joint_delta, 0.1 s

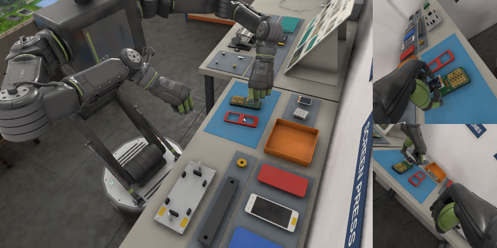R joints 101 30 -104 133 -137 71 -90, 401 -2 93, 16 8 -98, 89 43 18, 0, tips 21 44 81, 17 48 124, 6 44 75, -10 40 66, -23 39 60. L joints 67 54 -66 89 100 -65 -42, 514 227 32, 1 0 -100, -36 93 -1, 17, tips 17 -24 107, 17 -69 108, 6 -45 64, -10 -42 57, -22 -42 52. Torso joints 373. Base. Camera 822 -403 655, -49 47 -73, 76 65 -9

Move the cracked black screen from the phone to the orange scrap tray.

R500501500500500499499500t500500500i500500500m500500500r500500500l500500500 L529464497475464503576485t500492497i501509497m500500499r499499499l500500500 B500500500
